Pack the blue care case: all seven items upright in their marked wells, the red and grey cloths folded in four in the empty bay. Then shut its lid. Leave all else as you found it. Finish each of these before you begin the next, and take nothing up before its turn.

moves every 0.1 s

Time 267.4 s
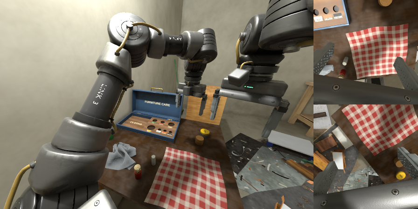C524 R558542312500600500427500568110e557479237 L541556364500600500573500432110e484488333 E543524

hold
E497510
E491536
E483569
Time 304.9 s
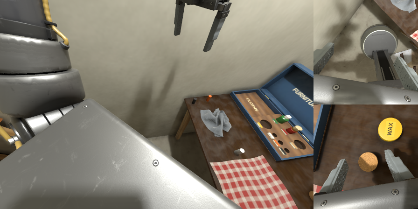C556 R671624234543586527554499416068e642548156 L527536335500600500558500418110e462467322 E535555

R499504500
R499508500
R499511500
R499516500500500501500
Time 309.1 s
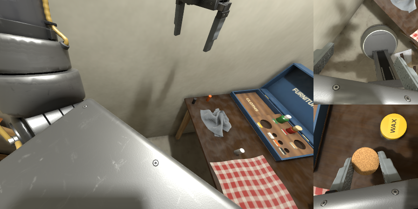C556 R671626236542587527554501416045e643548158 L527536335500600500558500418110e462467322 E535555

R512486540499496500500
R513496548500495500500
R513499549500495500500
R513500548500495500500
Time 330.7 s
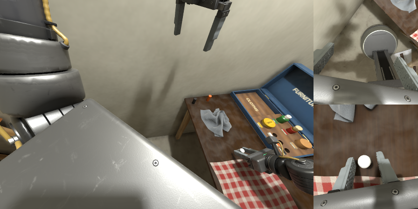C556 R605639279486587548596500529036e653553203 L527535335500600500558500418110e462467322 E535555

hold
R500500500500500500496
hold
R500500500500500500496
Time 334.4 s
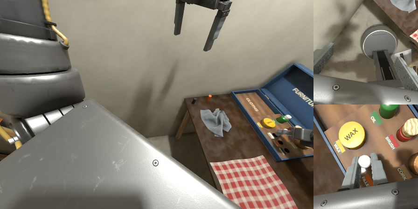C556 R661628299511587549598500478019e652543208 L527536335500600500558500418110e462467322 E535555

R499503500
hold
hold
hold
R500501499
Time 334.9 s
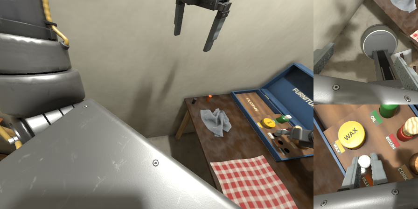C556 R661628299511586549598500478019e653544208 L527536335500600500558500418110e462467322 E535555

R500503498
R500504498
R500504499
R500504500
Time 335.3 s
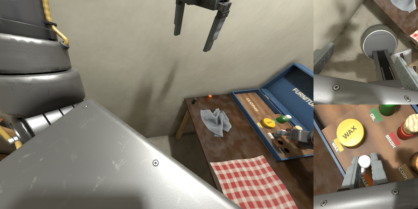C556 R661630299511586549598500478019e653545208 L527536335500600500558500418110e462467322 E535555

R500505500
R500505500
R500505500
R500505500
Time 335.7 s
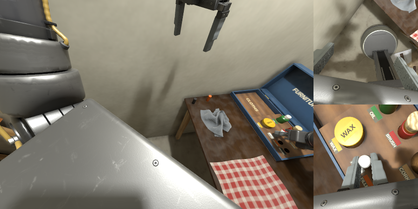C556 R661632299511587549598500478019e653546208 L527536335500600500558500418110e462467322 E535555

R500505500
R500505500
R499504500
R499503500
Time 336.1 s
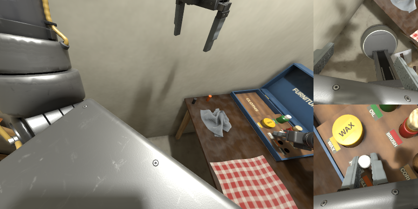C556 R661634299511586549598500478019e653547208 L527536335500600500558500418110e462467322 E535555

R500502500
hold
hold
R500502500
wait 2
R500502500499500500515
hold
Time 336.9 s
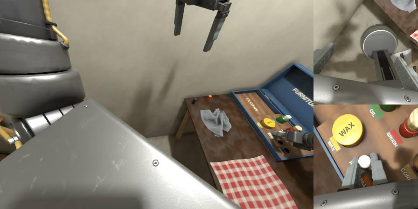C556 R661634299511587549598500478019e653547209 L527536335500600500558500418110e462467322 E535555

hold
hold
hold
hold
hold
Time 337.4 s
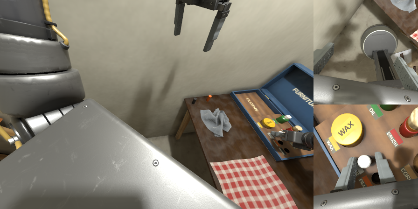C556 R661635299511587548598500478034e653547209 L527536335500600500558500418110e462467322 E535555

hold
hold
R500496500
R500491500
R500483500
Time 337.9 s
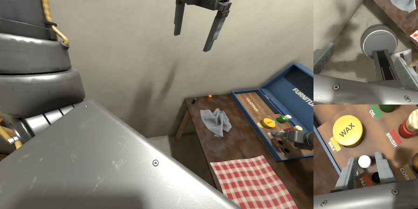C556 R661632299511587548598500478034e653546209 L527536335500600500558500418110e462467322 E535555

R499476501
R493470505500499500500
R487468512500498500500
R477478521500497500500
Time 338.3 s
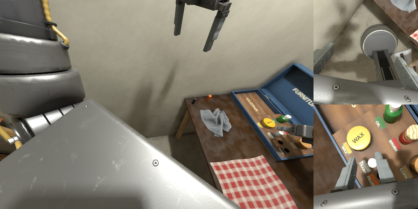C556 R658621302510587549598500480034e652541209 L527536335500600500558500418110e462467322 E535555

R470491528500497500503
R465499532500497500500
R465501533500497500500
R465501532500496500500
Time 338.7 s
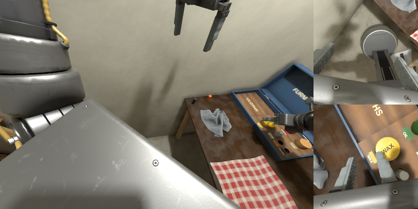C556 R644620314508587549599500484037e650540221 L527536335500600500558500418110e462467322 E535555

R465501531500496501500e490498536
R465500532501497500500e488497537
R466500532501497500500
R466501532500497500503
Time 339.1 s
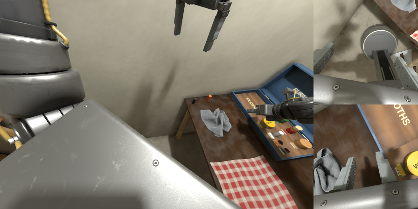C556 R631620327506586550599500489037e646539235 L527535335500600500558500418110e462466322 E535555

R465501532500496500500
R465501532500496500500
R465501531500496500500
R465500532500497500500
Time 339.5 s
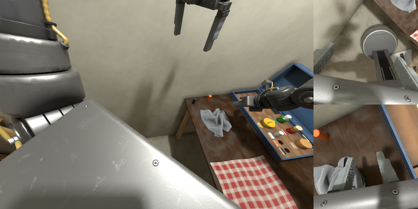C556 R617621339503587550600500494040e639540249 L527535335500600500558500418110e462466322 E535555

R465500532501497500500
R465500532501497500500e475501534
R466501531500496500503e473499533
R466501531500496500500
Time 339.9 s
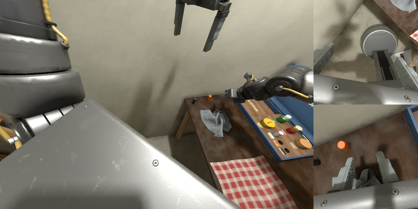C556 R604622352501587550600500498043e629541263 L527536335500600500558500418110e462467322 E535555

R466501531500497500504
R470500527501497500500
R476500522
R485500514500498500500
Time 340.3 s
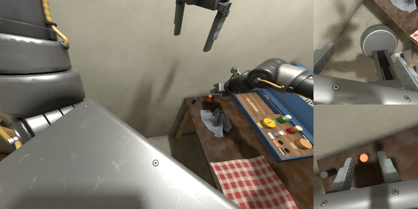C556 R593622362499586550600500502044e619542273 L527536335500600500558500418110e462467322 E535555

R491500508500499500500
R496499504
hold
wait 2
R500502499
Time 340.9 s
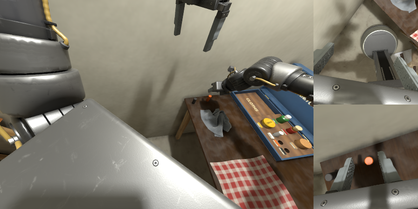C556 R591622364499586550600500503044e616542275 L527536335500600500558500418110e462467322 E535555

R500505499
R500509500
R501512500500500500497
R501517500500500500497
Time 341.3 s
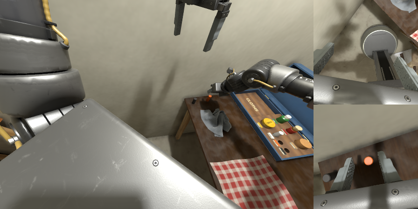C556 R591625364499586550600500503044e616545275 L527536335500600500558500418110e462467322 E535555

R500522500
R500524500
R500524500
R501520500
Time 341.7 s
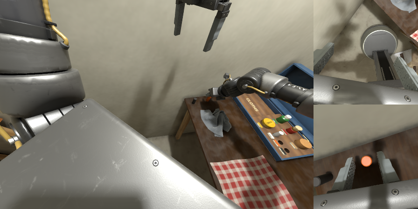C556 R591634364499586550600500503041e615551276 L527536335500600500558500418110e462467322 E535555

R500516500
R500510500
R500507500
hold
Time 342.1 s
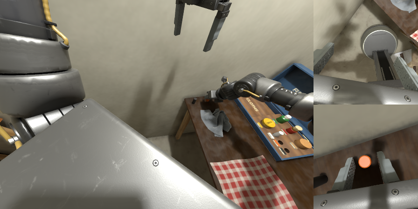C556 R591639364499586550600500503041e615554276 L527536335500600500558500418110e462467322 E535555

hold
hold
R500500500500500500496
hold
hold
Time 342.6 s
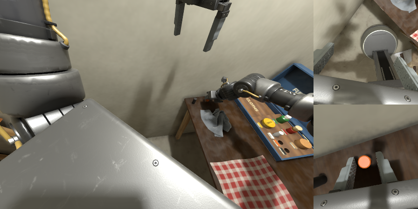C556 R591639364499586550600500503037e615554276 L527536335500600500558500418110e462467322 E535555

R500500499500500500496
hold
R500499500500500500496
hold
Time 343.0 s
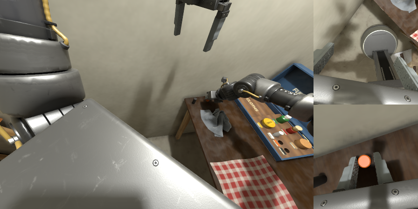C556 R591639364499586550600500503029e615554276 L527536335500600500558500418110e462467322 E535555

R500499500500500500496
hold
R500500500500500500496
hold
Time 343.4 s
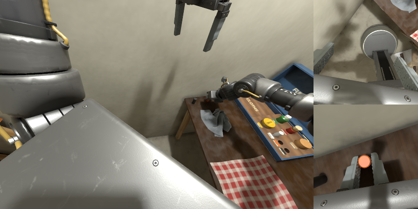C556 R591639364499586550600500503021e615554276 L527536335500600500558500418110e462467322 E535555

R500500500500500500496
hold
R500500500500500500496
hold
R499500500500500500496
hold
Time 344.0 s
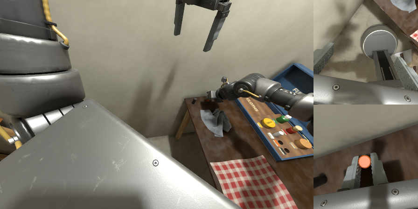C556 R591639364499586550600500503019e615554276 L527536335500600500558500418110e462467322 E535555

hold
hold
R500496499
R500492499
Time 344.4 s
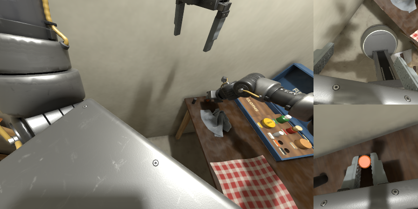C556 R591638364499586550600500503019e615554276 L527536335500600500558500418110e462467322 E535555

R501483499
R501475498
R501464496
R503459494
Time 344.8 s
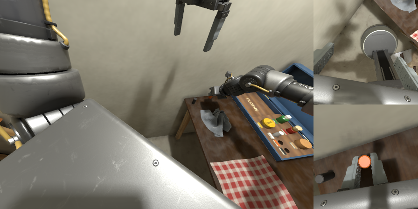C556 R591627363499586551600500503019e617548275 L527536335500600500558500418110e462467322 E535555

R512464485500501500500
R522475476e523477478
R529487469500502500500e528484472
R532495466499502500500e529492469
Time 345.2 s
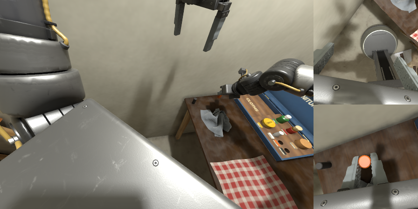C556 R600618353500586551600500500019e625539267 L527536335500600500558500418110e462467322 E535555

R534499465499502500500e530499466
R533501465500502500500e528500466
R533500466500502500500e526497464
R533500466500502500500
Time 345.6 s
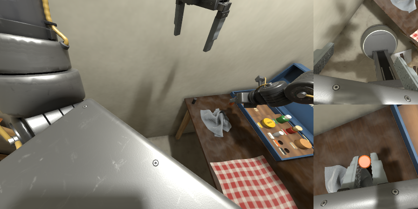C556 R613618340501586550600500498019e636538254 L527536335500600500558500418110e462467322 E535555

R534499466500502500500
R533499466500502500500
R533500466499503500500
R533500466
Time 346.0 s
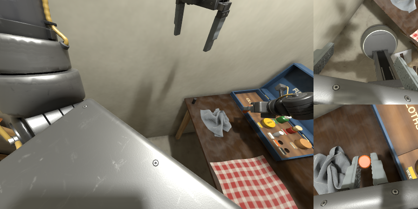C556 R626618326503586550600500494019e644538238 L527536335500600500558500418110e462467322 E535555

R533500466500502500500
R533500465500502500500
R533500465500502500500e511499460
R533499466500502500500
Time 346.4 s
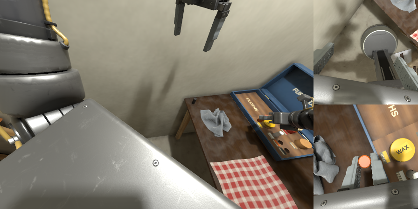C556 R639618313504586550600500492019e650539223 L527536335500600500558500418110e462467322 E535555

R533499466500502500500
R533500466500503500500
R533500466
R532501466500502500500
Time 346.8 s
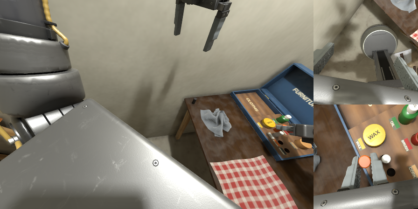C556 R652618299506586550599500489019e652540207 L527536335500600500558500418110e462467322 E535555

R531505467499502500500
R528512471499502500500e500505475
R519520481e500506486
R509523492
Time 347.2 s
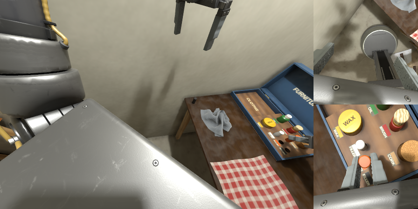C556 R662622289506587550599500487019e653541197 L527535335500600500558500418110e462466322 E535555

R502520499
R500514500
R499506500
hold
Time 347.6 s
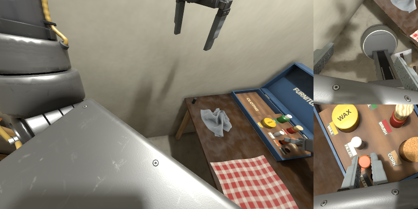C556 R662628289507587549599500487019e653544197 L527535335500600500558500418110e462466321 E535555

hold
hold
hold
R500501502
R500502502
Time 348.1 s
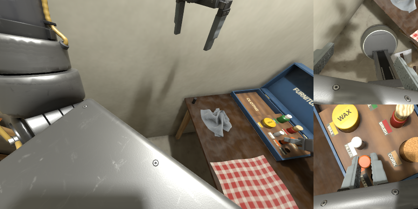C556 R662628289507587549599500487019e653544197 L527535335500600500558500418110e462466321 E535555

R500503502
R500504500
R500504500
R500505499
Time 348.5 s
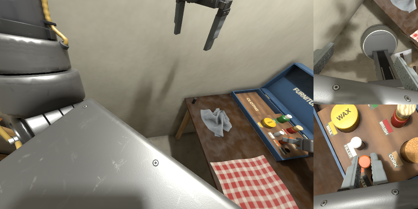C556 R662629290507587549599500487019e653545198 L527535335500600500558500418110e462466321 E535555

R500505500
R500505500
R500505500
R500505500
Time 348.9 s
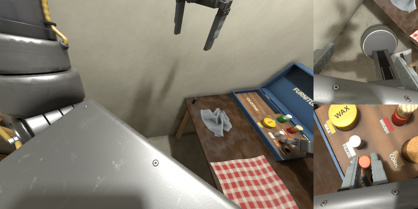C556 R662632290507587549599500487019e653546198 L527535335500600500558500418110e462466321 E535555

R500505500
R500504500
R500503500
R500503500
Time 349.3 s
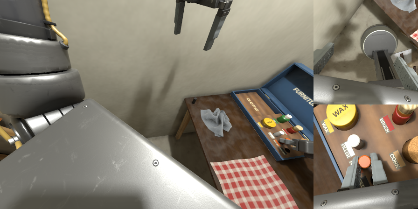C556 R662633290507587549599500487019e653547199 L527535335500600500558500418110e462466321 E535555

hold
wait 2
R499501500500500500515
hold
hold
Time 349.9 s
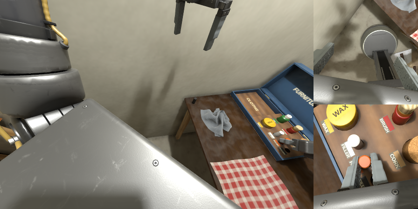C556 R662633290507586550599500487024e653547199 L527535335500600500558500418110e462466321 E535555

R500501500
hold
hold
hold
R500496500
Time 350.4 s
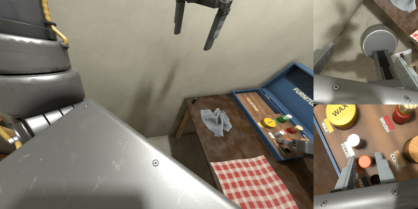C556 R662633290507587550599500487034e653547199 L527535335500600500558500418110e462466321 E535555

R500491500
R500482500
R498475500
R493468505
